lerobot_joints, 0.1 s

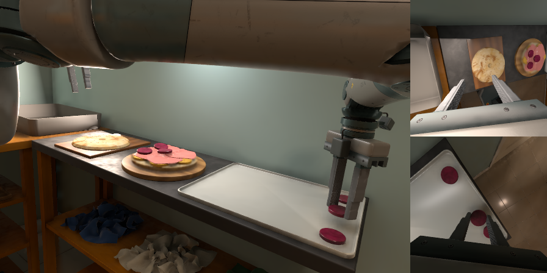R joints 73 91 -83 93 -90 80 -120, 433 -685 44, 0 0 -100, -84 -54 0, 46. L joints 105 43 -100 76 -65 88 20, 684 291 225, -6 -26 -96, -21 -94 27, 80. Torso joints 653. Base. Camera -198 -564 307, 92 32 -22, 34 -94 8
{"right_j1.pos": 72.6, "right_j2.pos": 90.7, "right_j3.pos": -82.7, "right_j4.pos": 93.4, "right_j5.pos": -90.3, "right_j6.pos": 79.8, "right_j7.pos": -120.2, "right_grip.pos": 36, "left_j1.pos": 105.1, "left_j2.pos": 43.5, "left_j3.pos": -99.6, "left_j4.pos": 76.1, "left_j5.pos": -65.0, "left_j6.pos": 88.0, "left_j7.pos": 19.6, "left_grip.pos": 63, "t1.pos": 652.7, "forward.pos": 0.0, "left.pos": 0.0, "turn_left.pos": 0.0}

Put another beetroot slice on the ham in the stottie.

{"right_j1.pos": 72.7, "right_j2.pos": 90.7, "right_j3.pos": -82.6, "right_j4.pos": 93.4, "right_j5.pos": -90.3, "right_j6.pos": 80.1, "right_j7.pos": -120.3, "right_grip.pos": 36, "left_j1.pos": 105.1, "left_j2.pos": 43.5, "left_j3.pos": -99.6, "left_j4.pos": 76.1, "left_j5.pos": -65.0, "left_j6.pos": 88.0, "left_j7.pos": 19.6, "left_grip.pos": 63, "t1.pos": 652.7, "forward.pos": -0.1, "left.pos": 0.1, "turn_left.pos": 0.0}
